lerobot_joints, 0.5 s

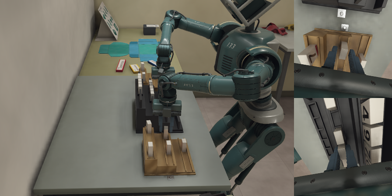R joints 106 19 -109 104 -79 73 -10, 408 -31 94, 1 1 -100, 100 1 1, 15. L joints 112 62 -120 111 95 -77 129, 422 304 84, 0 1 -100, -99 11 0, 30. Torso joints 333. Base. Camera 559 1371 758, -5 -89 -45, -100 5 2
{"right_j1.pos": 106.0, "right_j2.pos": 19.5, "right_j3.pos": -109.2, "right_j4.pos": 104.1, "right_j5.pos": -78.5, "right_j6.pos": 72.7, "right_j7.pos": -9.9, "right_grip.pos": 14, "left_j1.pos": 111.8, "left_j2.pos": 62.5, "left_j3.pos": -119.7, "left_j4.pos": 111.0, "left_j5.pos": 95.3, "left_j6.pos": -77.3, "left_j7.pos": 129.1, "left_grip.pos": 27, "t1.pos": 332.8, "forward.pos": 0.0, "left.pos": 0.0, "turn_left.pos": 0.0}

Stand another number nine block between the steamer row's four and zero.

{"right_j1.pos": 105.0, "right_j2.pos": 19.2, "right_j3.pos": -109.9, "right_j4.pos": 104.0, "right_j5.pos": -79.7, "right_j6.pos": 71.7, "right_j7.pos": -9.6, "right_grip.pos": 0, "left_j1.pos": 110.8, "left_j2.pos": 62.2, "left_j3.pos": -119.9, "left_j4.pos": 110.8, "left_j5.pos": 94.6, "left_j6.pos": -76.3, "left_j7.pos": 129.2, "left_grip.pos": 27, "t1.pos": 332.5, "forward.pos": -0.1, "left.pos": -0.1, "turn_left.pos": 0.0}
